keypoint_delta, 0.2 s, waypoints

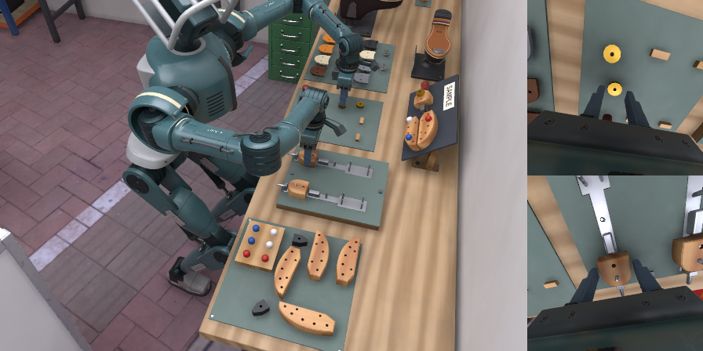R 134 1010 1004, 0 100 0, -29 0 -96, 61. L 269 1016 1281, 0 100 0, -28 0 -96, 37. Base. Camera 1058, 0 74 67, 100 1 0

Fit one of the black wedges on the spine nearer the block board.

R497472484500500500500500500 L500500500 B500500500
